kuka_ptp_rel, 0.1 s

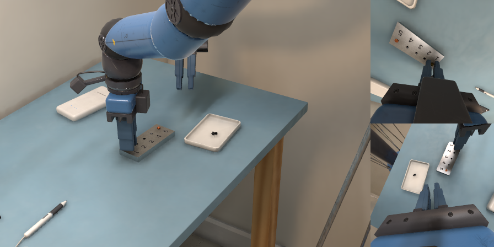R joints 10 34 39 26 -96 48, 533 -193 84, -29 50 -82, 87 50 0, 14. L joints -26 36 31 0 -67 -131, 552 -12 30, 0 0 -100, -40 92 0, 10. Torso joints 816. Camera -119 785 704, 47 -71 -52, -84 -55 -2

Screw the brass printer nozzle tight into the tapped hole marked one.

R: PTP_REL {A1 0.00, A2 0.05, A3 -0.11, A4 0.00, A5 0.04, A6 -0.02}
L: PTP_REL {A1 0.02, A2 -0.03, A3 0.00, A4 0.03, A5 0.03, A6 0.89}
L: GRIP(21.1)
